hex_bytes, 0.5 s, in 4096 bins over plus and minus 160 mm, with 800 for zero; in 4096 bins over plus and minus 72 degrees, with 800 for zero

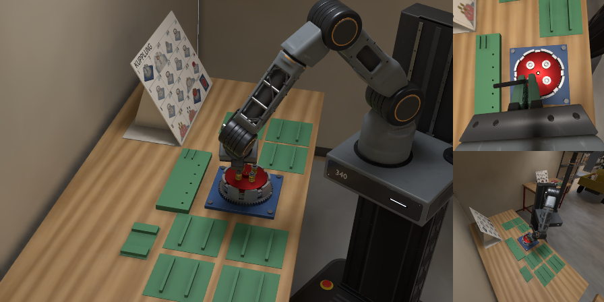R 69 953 1366, 6 76 64, 100 -1 -9, 5. Base. Camera 1088, 2 56 83, 100 -4 0

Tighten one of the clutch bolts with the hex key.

800800800800800800B6F800800800
